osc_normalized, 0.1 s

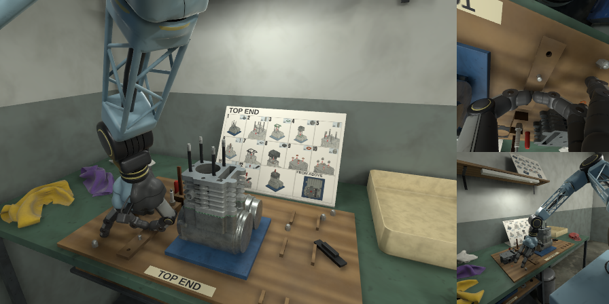R 592 42 30, 21 13 -97, -37 93 5, 0, tips 0 -14 158, 30 106 171, 0 10 160, -30 105 171. Base. Camera 204 -407 442, 82 45 -35, 48 -88 -1

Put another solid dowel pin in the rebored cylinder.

[0.001, -0.003, 0.006, 0.000, 0.000, 0.000, 1.00, 0.000, 0.007, -0.006, 0.000, -0.012, 0.006, 0.000, -0.006, -0.003, 0.000, -0.009, 0.004, 0.000, 0.000, 0.000]
